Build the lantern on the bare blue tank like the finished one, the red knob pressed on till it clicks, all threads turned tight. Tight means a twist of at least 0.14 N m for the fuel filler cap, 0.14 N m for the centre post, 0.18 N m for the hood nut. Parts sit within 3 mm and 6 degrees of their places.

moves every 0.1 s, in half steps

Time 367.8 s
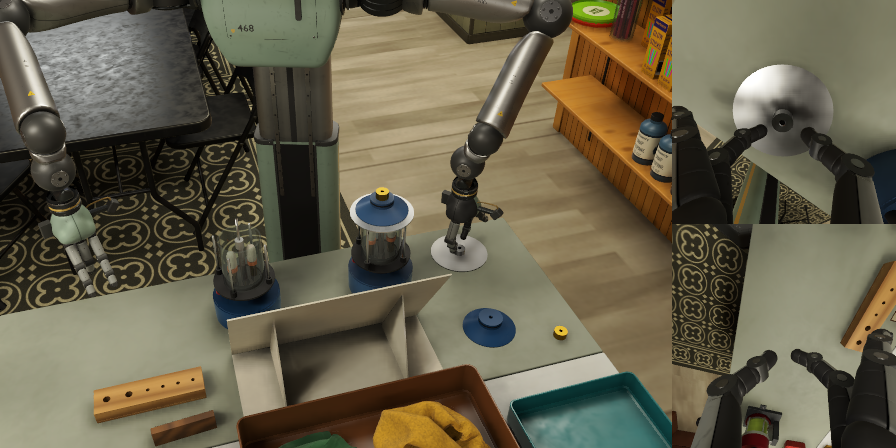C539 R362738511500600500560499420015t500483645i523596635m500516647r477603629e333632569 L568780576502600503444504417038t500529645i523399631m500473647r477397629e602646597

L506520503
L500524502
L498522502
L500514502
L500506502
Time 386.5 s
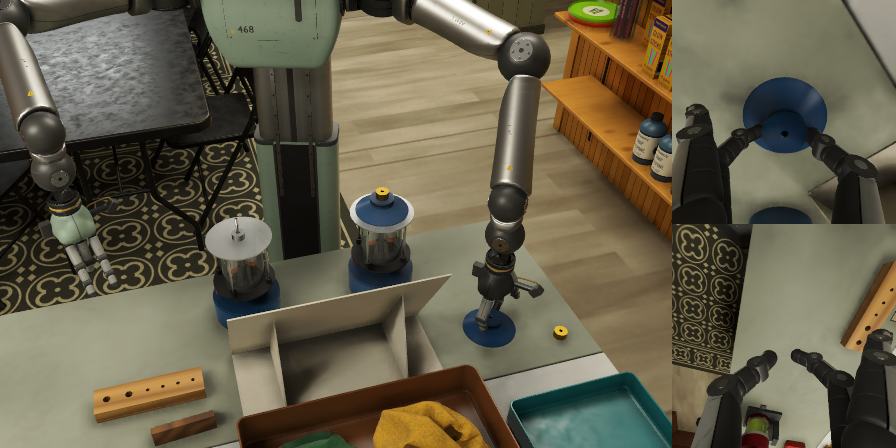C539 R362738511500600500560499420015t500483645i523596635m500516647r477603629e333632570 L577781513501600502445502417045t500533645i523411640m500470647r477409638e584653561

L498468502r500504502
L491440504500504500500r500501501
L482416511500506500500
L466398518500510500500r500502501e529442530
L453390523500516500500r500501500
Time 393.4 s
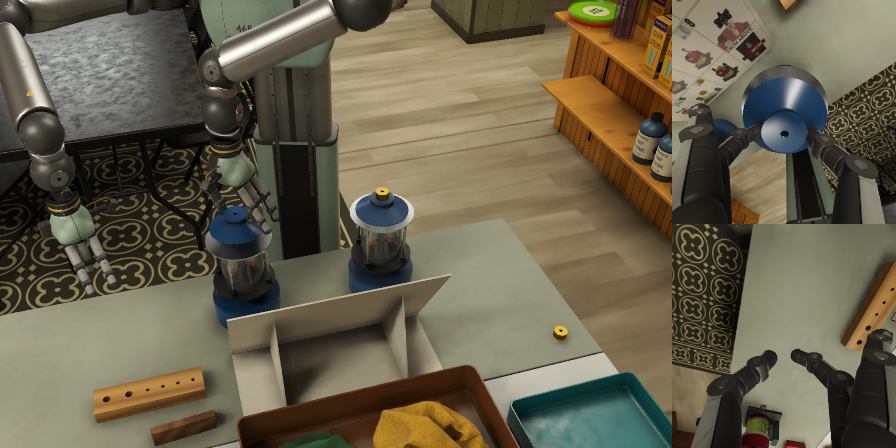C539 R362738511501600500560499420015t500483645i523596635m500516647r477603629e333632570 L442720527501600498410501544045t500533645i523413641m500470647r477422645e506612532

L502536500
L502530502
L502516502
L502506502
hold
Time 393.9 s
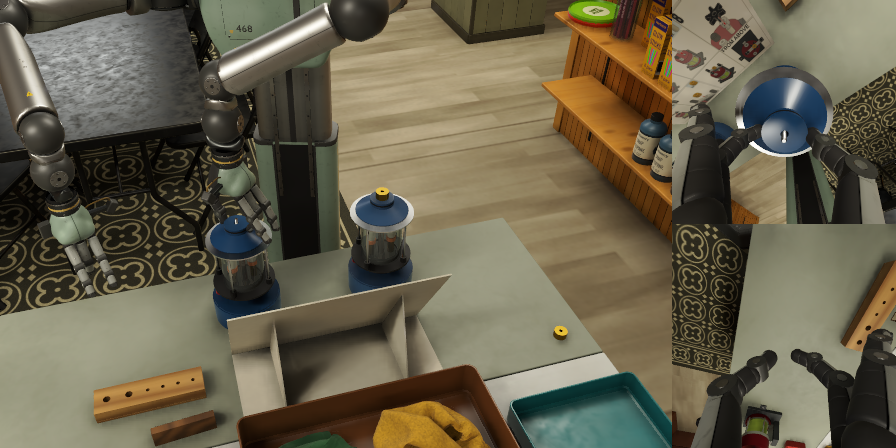C539 R362738511501600500560499420015t500483645i523596635m500516647r477603629e333632570 L441725527501600498410501544045t500533645i523413641m500470647r477422645e505616531

hold
Lt500493499i500499499m500511498
Lt500498500i500499500m500504500
Lt500501500m500499500
Li500499499
L504502503t500501500m500499500
Lt500501500
Lt500503500m500497500
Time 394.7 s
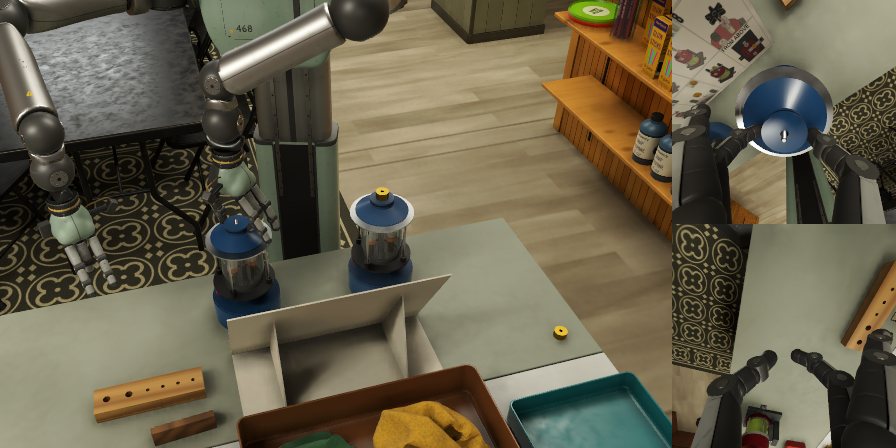C539 R362738511501600500560499420015t500483645i523596635m500516647r477603629e333632570 L441725527501600498410501544050t500535645i523414641m500468647r477422645e505616531

Lt500507500i500494497m500493500r500492496
Li500489493r500486492
Lt500504500i500488491m500496500r500484491
Li500489492r500485490
Li500493494r500488491
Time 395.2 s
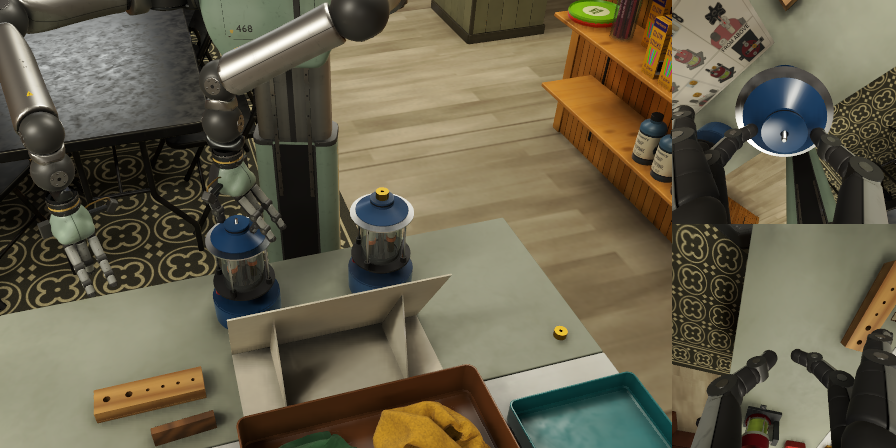C539 R362738511501600500560499420015t500483645i523596635m500516647r477603629e333632570 L441725527501600498410501544061t500540645i523401632m500462647r477405635e505616531

Li500495496r500492493
Lr500494495
hold
hold
hold
L502494502
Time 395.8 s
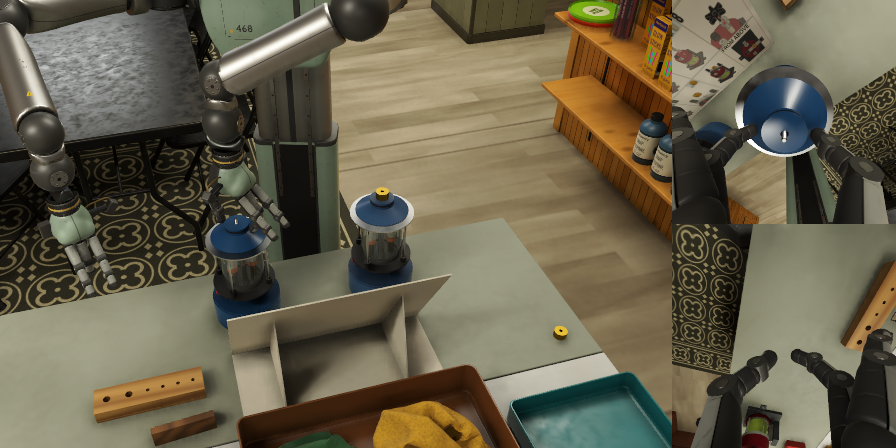C539 R362738511501600500560499420015t500483645i523596635m500516647r477603629e333632570 L441725527501600498410501544061t500540645i523397629m500462647r477397629e505616531

L504486503
L504476503
L504470503
L502472502
L502482502
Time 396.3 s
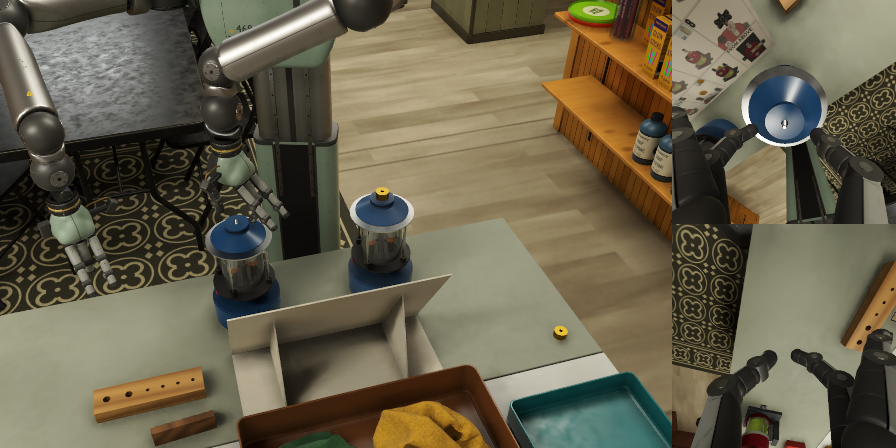C539 R362738511501600500560499420015t500483645i523596635m500516647r477603629e333632570 L441719527501600498410501544061t500540645i523398629m500462647r477397629e506612532

hold
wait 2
Lt500502501i500501501m500498500
Lt500511503i500508506m500489502
Lt500521503i500518512m500477502
Lt500530500i500524515m500469500
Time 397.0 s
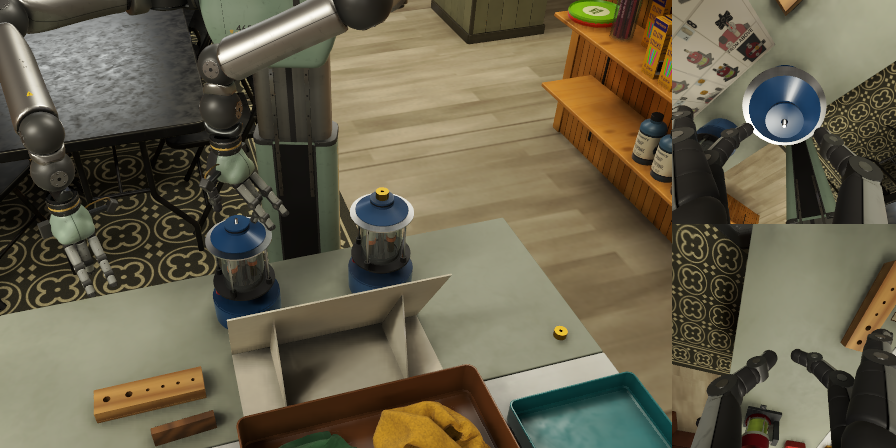C539 R362738511501600500560499420015t500483645i523596635m500516647r477603629e333632570 L441718527501600498410501544079t500548647i523405635m500452649r477397629e506611532

Lt500527497i500521511m500476498
Lt500518497i500514507m500484497
hold
Lt500505499
hold
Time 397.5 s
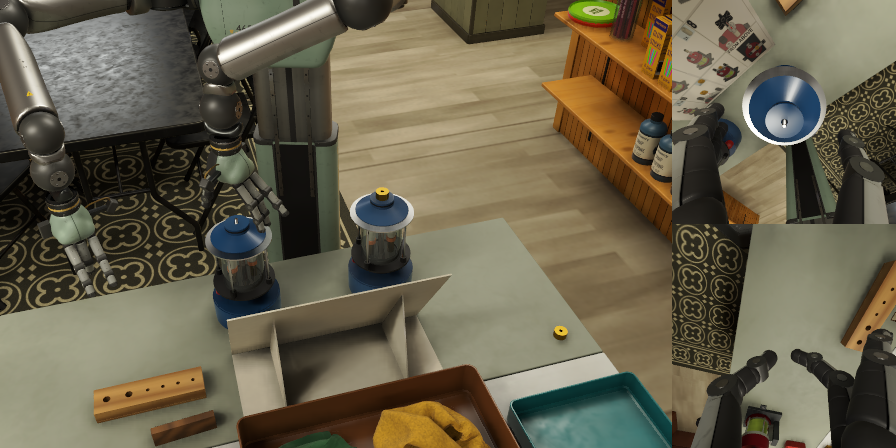C539 R362738511501600500560499420015t500483645i523596635m500516647r477603629e333632570 L441718527501600498410501544126t500574645i523426647m500427647r477397629e506611532

L510498502500496500500t500497500i500504500m500504500
L520494504500490500500t500493500i500507500m500507500
L537490507500478500500t500490500i500510500m500510500
L563486510500464500500t500490500i500510500m500511500
L584486510500452500500t500491500i500511500m500511500
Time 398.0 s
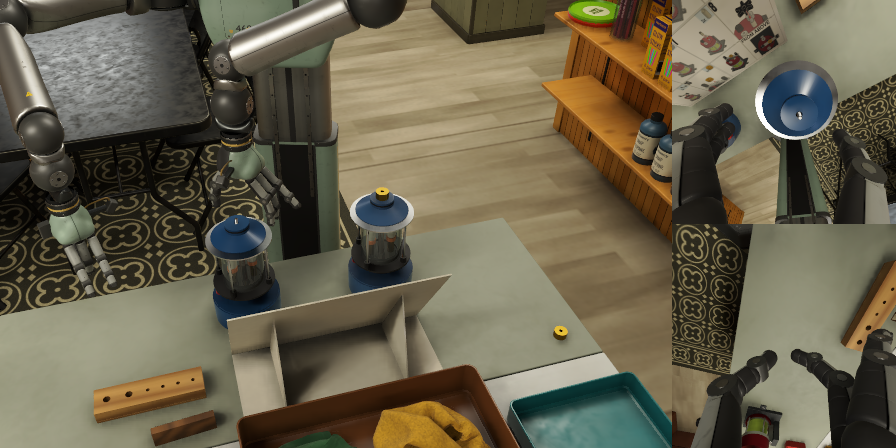C539 R361738511501600500560499420015t500483645i523596635m500516647r477603629e333632570 L447716527501600498406501533115t500567646i523435647m500435647r477397629e514610532

L598488511500444500500t500492500i500511500m500511500
L604492510502438500500t500494499i500511500m500511500e598494511
L606494508502436500500t500494499i500511500m500511500
L603494506500438500500t500494499i500511500m500511500
L605494506500436498500t500492500i500511500m500512500
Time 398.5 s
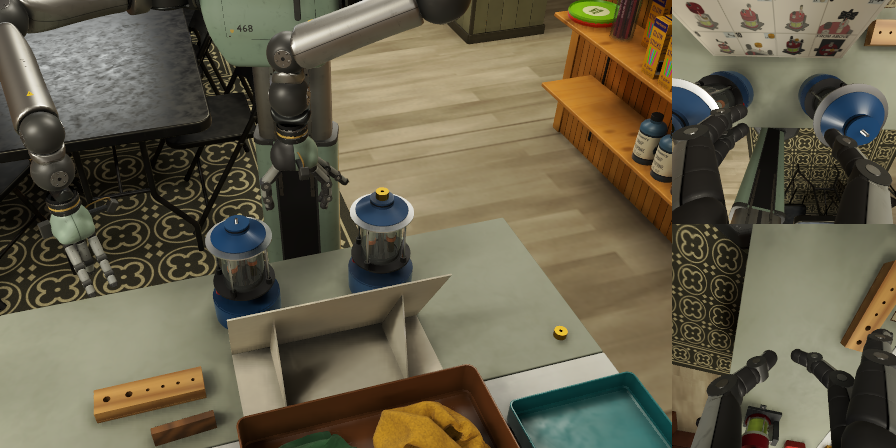C539 R362738511501600500560499420015t500483645i523596635m500516647r477603629e333632570 L476713529501600499404501473086t500556645i523452647m500453647r477397629e541610535

L603496504500438498500t500491500i500511500m500512500
L604496502500438500500t500491500i500511500m500512500
L602496499500438500500t500490500i500512500m500512500e594502551
L602498497502436500500t500490500i500511500m500506500e587504555
L602500497502436500500t500490500i500505500m500505500e580512558
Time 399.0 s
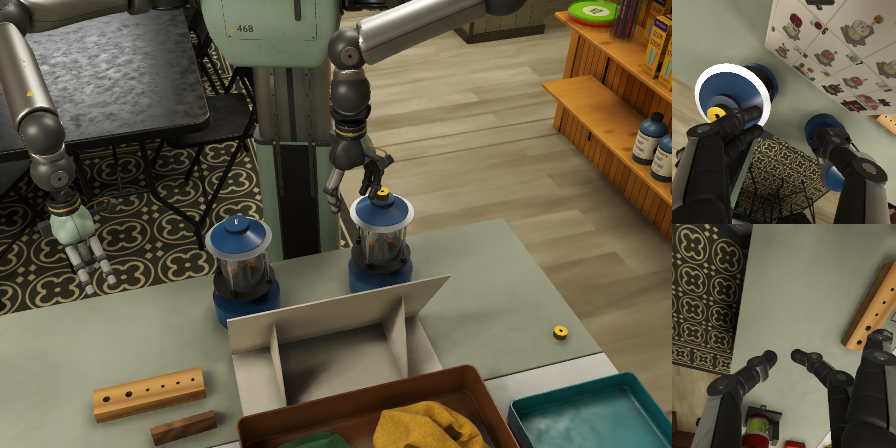C539 R362738511501600500560499420015t500483645i523596635m500516647r477603629e333632570 L501711529501600501431501427061t500546645i523467647m500468647r477397629e568612548

L603504495500438500500t500491500i500505500m500504500e576518561
L601510493500438500500t500490500e567522562
L598522490500438500500t500489500e562522561
L596534490500440500500t500497499i500504499m500504499r500501501
L594544488500442500500t500499500i500501500m500501500r500501500
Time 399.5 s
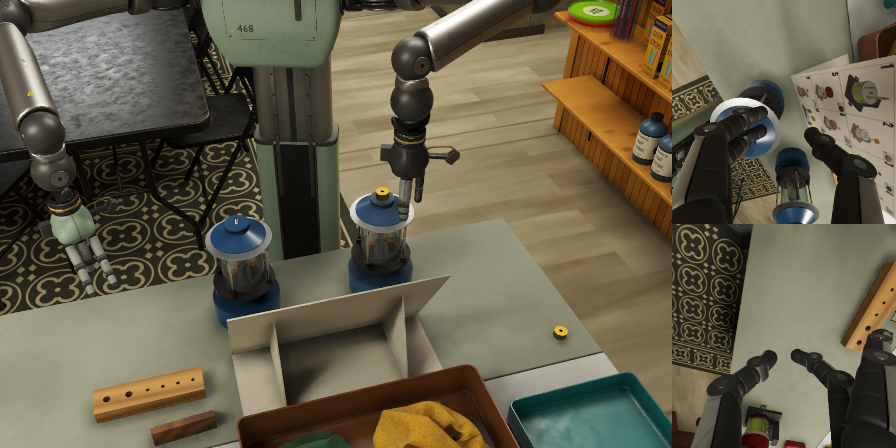C539 R362738511501600500560499420015t500483645i523596635m500516647r477603629e333632570 L531715527500600502489502401042t500532645i523473647m500473647r477397629e587619565

L592550487500442500500t500498500r500501500
L594552486500442500500t500498500m500501500
L591554485500442500500t500494499i500503499m500503499r500501501
L589560484500444500500t500497500i500499500m500499500r500499499
L587564484500444500500r500499500
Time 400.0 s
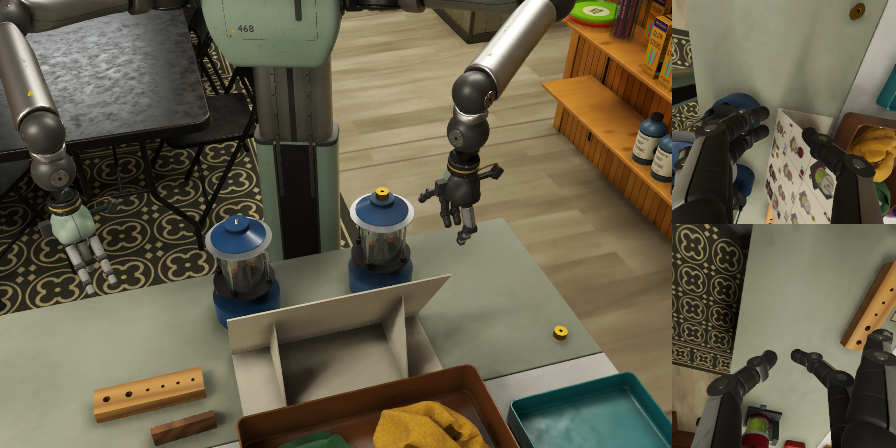C539 R362738511500600500560499420015t500483645i523596635m500516647r477603629e333632570 L556730523498600503542503409037t500529645i523475646m500475646r477399630e595629576

L585568482500446500500i500498500
L581568479500446500500m500499500
L581570479500446500500
L581570479498448500500
L579570479498448500500
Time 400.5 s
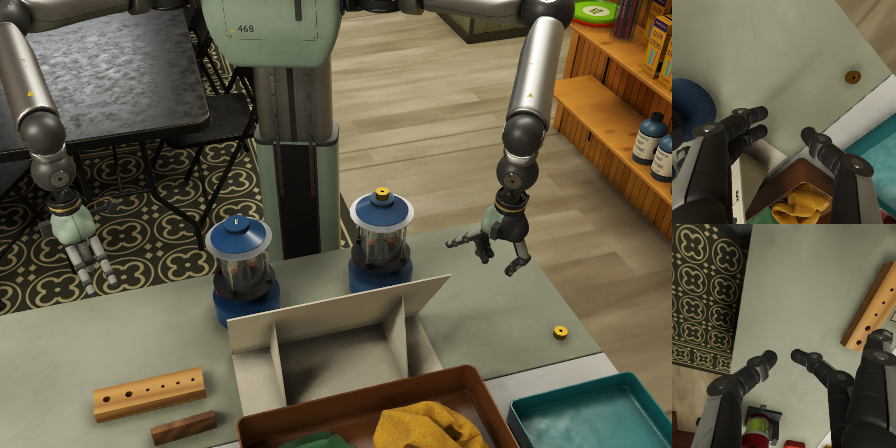C539 R362738511500600500560499420015t500483645i523596635m500516647r477603629e333632570 L579749518497600502581503442038t500529645i523473646m500473647r477398629e596636576

L580570477500448500500
L580570475500448502500
L580570475498448502500
L580572475498446500500
L576568474500450500500
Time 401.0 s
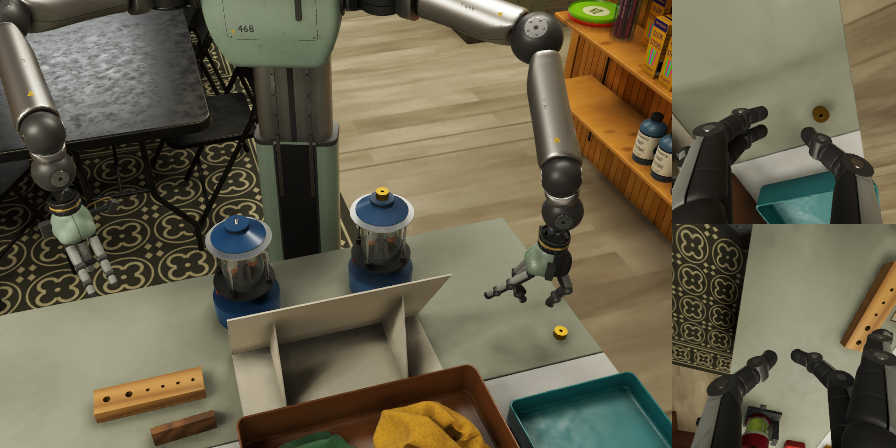C539 R362738511500600500560499420015t500483645i523596635m500516647r477603629e333632570 L601767511496600501599504488038t500529645i523473646m500473646r477398629e589648567

L566560476500456500500
L555548480498464500500
L539534487498474498500
L526522493498484498500
L513510496500492498500
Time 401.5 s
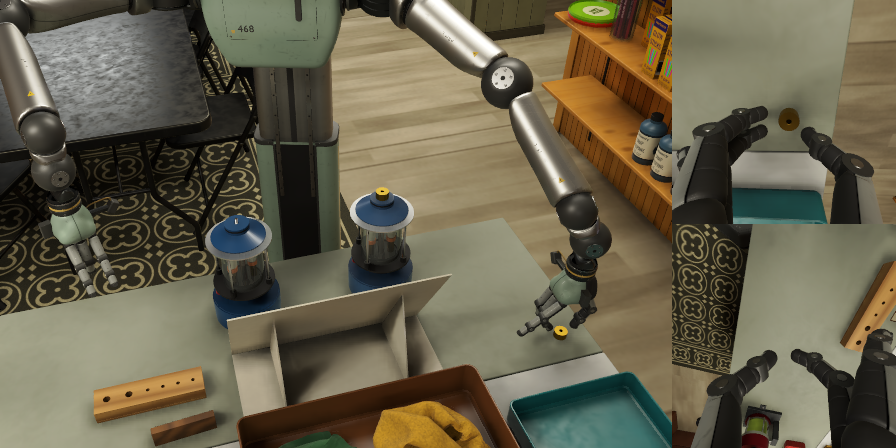C539 R362738511500600500560500420015t500483645i523596635m500516647r477603629e333632570 L614779506496600499599504516038t500529645i523473646m500473646r477398629e576665557

L506504499500496498500
L502502500
hold
hold
hold
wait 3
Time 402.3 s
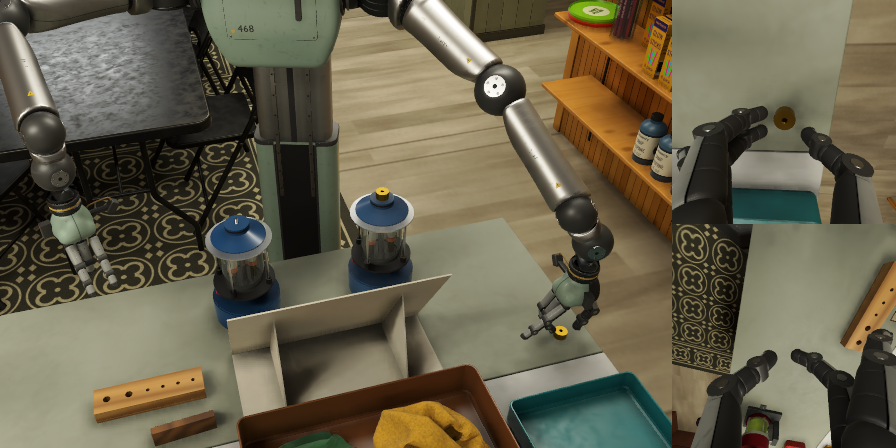C539 R362738511500600500560499420015t500483645i523596635m500516647r477603629e333632570 L615779505497600499598503519038t500529645i523473646m500473646r477398629e573667556

L495500503
hold
hold
hold
L497506504
L495514505500498502500
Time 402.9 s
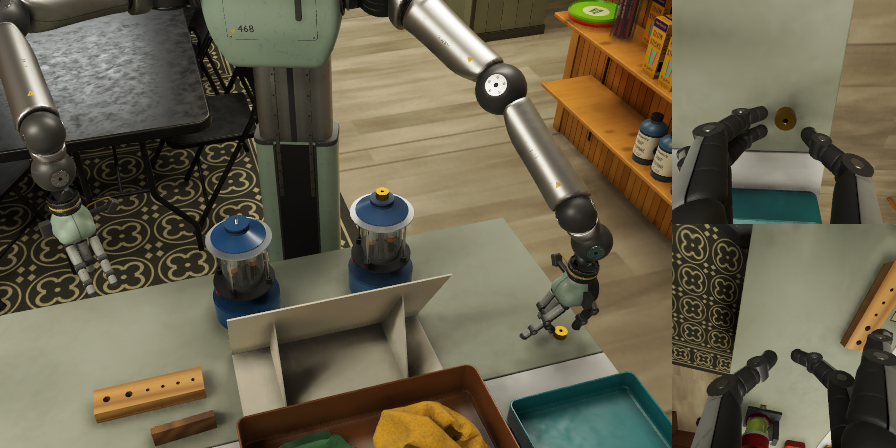C539 R362738511500600500560499420015t500483645i523596635m500516647r477603629e333632570 L615780505497600499598503519038t500529645i523473646m500473646r477398629e574667556

L497522506
L498524502
L498518502
L498510502
hold
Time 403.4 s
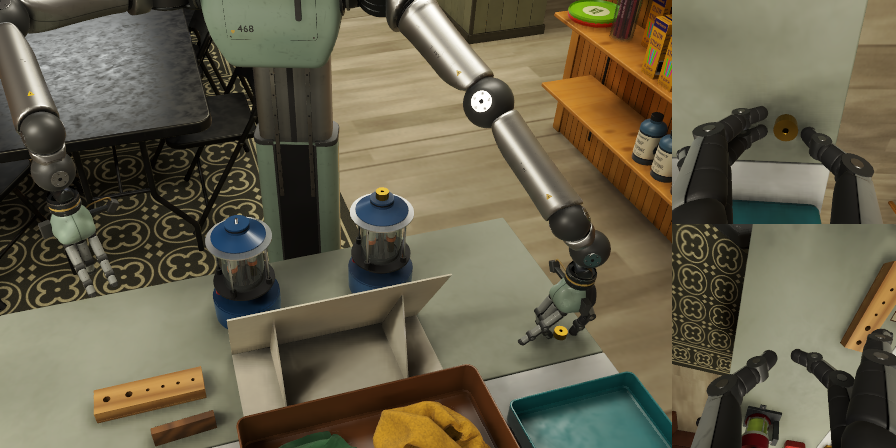C539 R362738511500600500560500420015t500483645i523596635m500516647r477603629e333632570 L615784506496600499598504520038t500529645i523473646m500473646r477398629e568674556

hold
Lt500498500i500501500m500501500
Lt500494500i500505500m500505500
Lt500491500i500508500m500508500
Lt500489500i500511500m500511500
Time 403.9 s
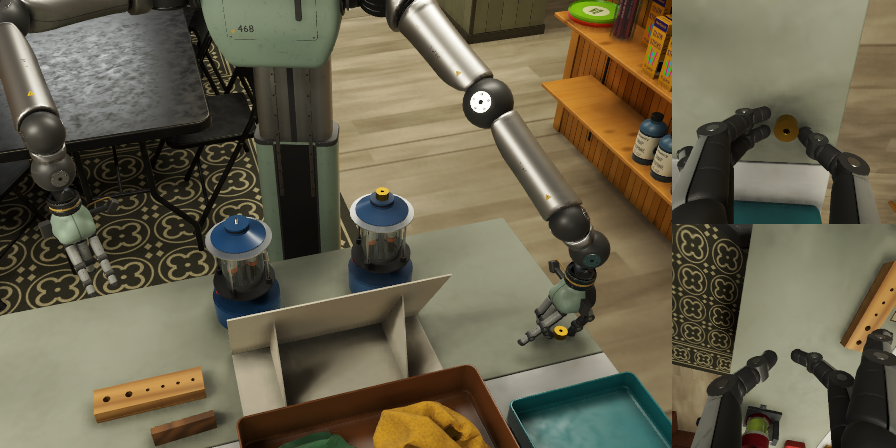C539 R362738511500600500560499420015t500483645i523596635m500516647r477603629e333632570 L615785506496600499598504520028t500524645i523478647m500478647r477398629e568674556

Lt500497499i500502499m500502499
Lt500499500i500501500m500501500
Li500502500
Lt500498500i500500501
Lt500495498i500503499m500504499r500501501
Lt500494498r500505504
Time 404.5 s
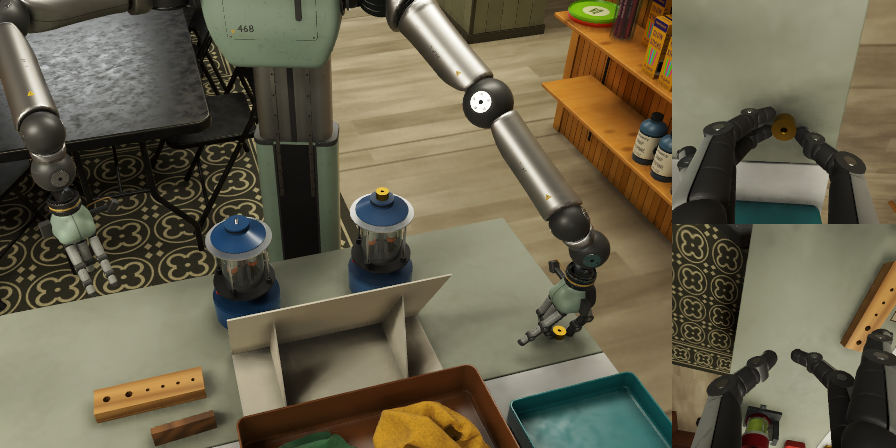C539 R362738511500600500560499420015t500483645i523596635m500516647r477603629e333632570 L615785506496600499598504520024t500521645i523482647m500480647r477398630e568674556

Li500503499m500505499r500507506
Lr500507506
Lr500506505
hold
Lt500496499m500506498
